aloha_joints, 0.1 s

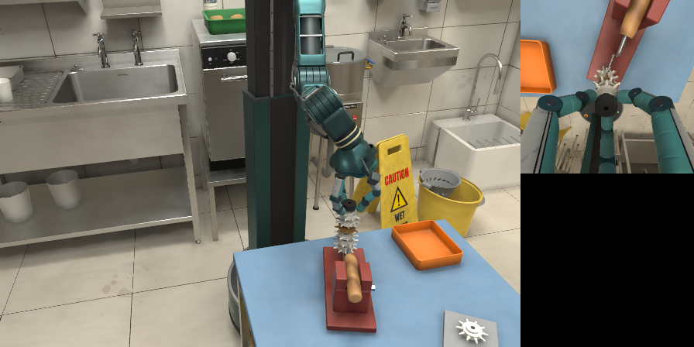R joints 24 38 69 39 -95 111, 595 -148 1030, 0 -1 -100, -61 -79 1, 33, tips 0 -26 152, 21 12 152, -21 12 152. Torso joints 830. Base. Camera 1274 -640 1591, -80 33 -50, 39 92 -2
[0.418, 0.671, 1.213, 0.674, -1.654, 1.945, 0.22, 0.000, -0.026, 0.152, 0.021, 0.012, 0.152, -0.021, 0.012, 0.152, 0.830, 0.000, 0.000, 0.000]

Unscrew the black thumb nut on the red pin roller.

[0.384, 0.576, 1.388, 0.490, -1.449, 2.398, 0.24, 0.000, -0.027, 0.152, 0.023, 0.012, 0.152, -0.022, 0.012, 0.152, 0.830, 0.000, 0.000, 0.000]
